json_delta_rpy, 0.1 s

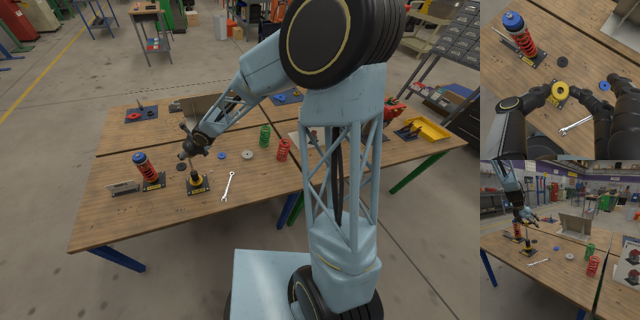R 595 477 300, 36 47 -81, 79 -61 -1, 29, tips 0 -27 176, 30 94 176, 0 25 178, -30 94 177. Camera 17 208 935, 65 3 -76, 5 -100 0

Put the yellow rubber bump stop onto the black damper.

{"arm": {"position": {"x": -0.2, "y": 3.1, "z": -1.1}, "grip": 0.09}}
